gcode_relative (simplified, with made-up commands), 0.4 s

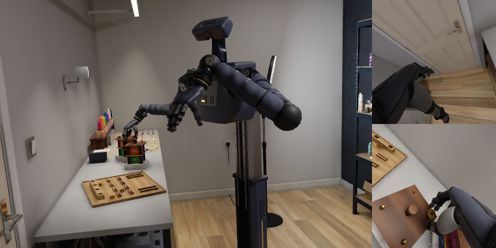R 183 -818 181, 2 -1 -100, 97 -24 2, 30, tips 15 24 124, 23 69 125, 6 69 125, -10 40 66, -22 39 60. L 457 320 435, 0 0 -100, -100 0 0, 96, tips 15 12 123, 21 -106 124, 4 -106 125, -13 -107 122, -28 -104 102. Base. Camera 1071 1307 625, -52 -84 -16, -84 54 -6

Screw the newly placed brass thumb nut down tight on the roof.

T1 G91 G1 X-0.7 Y1.6 Z-0.7 A0.2 B0.4 C0.1 S21.1
T1 M100 (thumb) 0.8 4.5 0.0
T1 M100 (index) 0.0 -4.1 0.0
T1 M100 (middle) 0.0 -4.5 -0.1
